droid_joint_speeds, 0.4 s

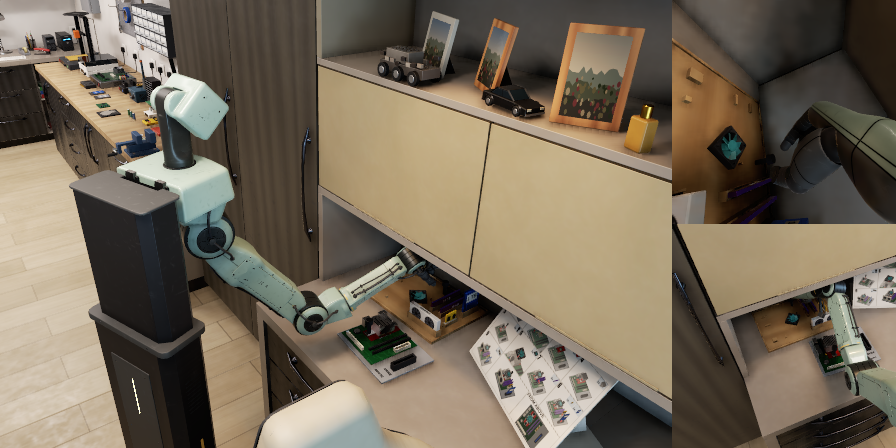R joints 31 32 80 35 -64 -73, 772 -291 116, 46 -31 -84, 81 53 25, 17, tips 20 31 148, 20 82 150, 8 52 89, -13 48 79. Torso joints 552. Base. Camera -702 -895 1148, 73 49 -47, 56 -83 1

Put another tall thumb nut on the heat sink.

[-0.16, 0.51, -0.92, -0.24, 0.23, -0.35, 0.85, 0.000, 0.000, 0.000, 0.000, 0.000, 0.000, 0.000, 0.000, 0.000, 0.000, 0.000, 0.000, 0.000, 0.000, 0.000, 0.000]
